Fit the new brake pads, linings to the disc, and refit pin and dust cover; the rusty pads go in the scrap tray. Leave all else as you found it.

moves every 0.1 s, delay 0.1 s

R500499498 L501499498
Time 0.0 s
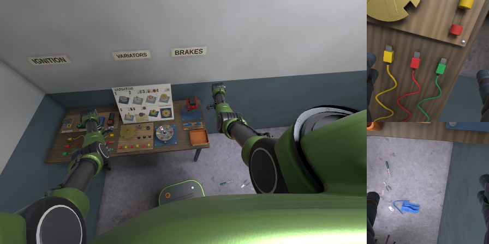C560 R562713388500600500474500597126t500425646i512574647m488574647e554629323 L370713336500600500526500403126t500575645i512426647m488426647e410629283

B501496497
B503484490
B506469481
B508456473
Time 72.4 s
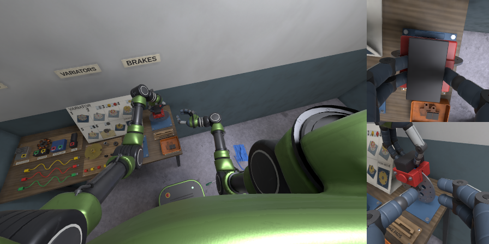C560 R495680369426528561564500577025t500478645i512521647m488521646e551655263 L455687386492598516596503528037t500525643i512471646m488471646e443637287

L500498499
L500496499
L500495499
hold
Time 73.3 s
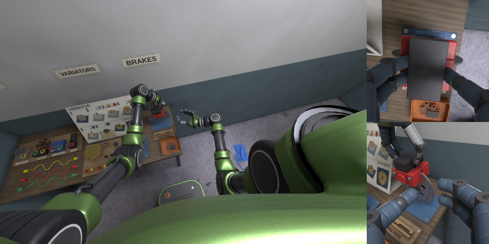C560 R496680368426528561564500577025t500478645i512521647m488521646e551655261 L455686385493599515596503528037t500525644i512471646m488471646e443637285

Lt500502500i500498500m500498500
L500495499t500503500i500497500m500497500
L500496498t500510501i500493500m500493500
L500489498t500513501i500489500m500489500
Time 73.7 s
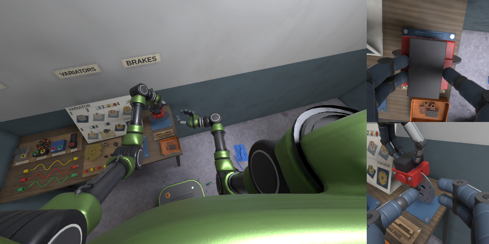C560 R496680368426528561564500577025t500478645i512521647m488521646e551655261 L455685385493599515596502528043t500528644i512467647m488467647e443637285

L499481497i500492500m500492500
L499472493503500500500i500496500m500496500
L498467487506501501500t500503500
L496463476511501502500
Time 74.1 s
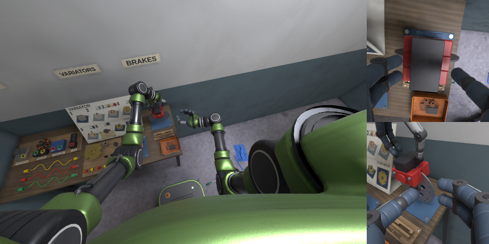C560 R496680368426528561564500577025t500478645i512521647m488521646e551655261 L455680384493598516596502528064t500540645i512459647m488459647e443637285

L494462467514501503500
L494465465515500503500
L495471469513500502500
L497481479
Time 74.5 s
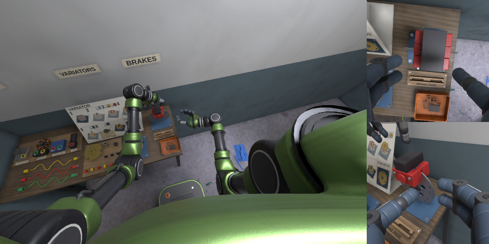C560 R496680368426528561564500577025t500478645i512521647m488521646e551655261 L453668377491595529596501527065t500541645i512459647m488459647e443644274

L498490489504500501500
hold
hold
hold
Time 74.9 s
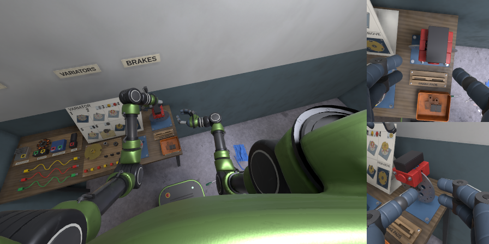C560 R496680368426528561564500577025t500478645i512521647m488521646e551655262 L453664373490593536596500527065t500541645i512459647m488459647e443647269

hold
hold
L500499498
hold
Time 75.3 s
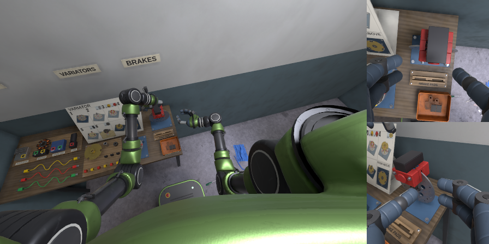C560 R496680368426528561564500577025t500478645i512521647m488521646e551655262 L453664372490593536596500527065t500541645i512459647m488459647e443647268

L499499498
hold
hold
hold
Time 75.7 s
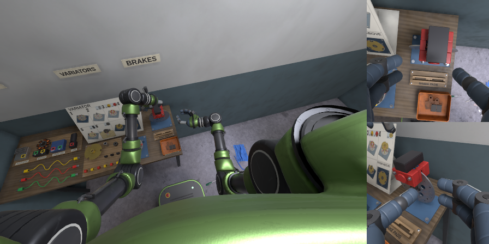C560 R496680368426528561564500577025t500478645i512521647m488521646e551655262 L452664372490593536596500527065t500541645i512459647m488459647e443647268

hold
hold
hold
hold
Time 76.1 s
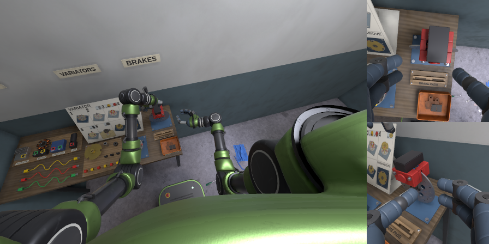C560 R496680368426528561564500577025t500478645i512521647m488521646e551655262 L452664372490593536596500527065t500541645i512459647m488459647e443647268

done
